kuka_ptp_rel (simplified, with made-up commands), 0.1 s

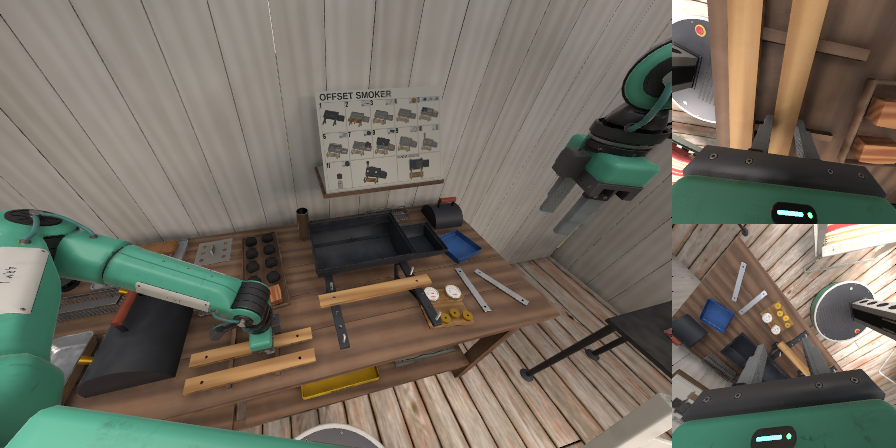R joints 133 63 -110 113 -66 101 -31, 477 -341 432, 0 -2 -100, -98 18 -1, 52. L joints 86 50 -125 130 -119 63 17, 369 216 25, 0 -1 -100, 95 33 0, 31. Torso joints 638. Base. Head 6 41. Camera 138 8 677, 75 8 -66, 10 -99 0

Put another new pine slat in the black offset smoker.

L: PTP_REL {A1 1.65, A2 0.79, A3 0.89, A4 1.49, A5 1.92, A6 1.30, A7 -0.43}
L: GRIP(0.5)
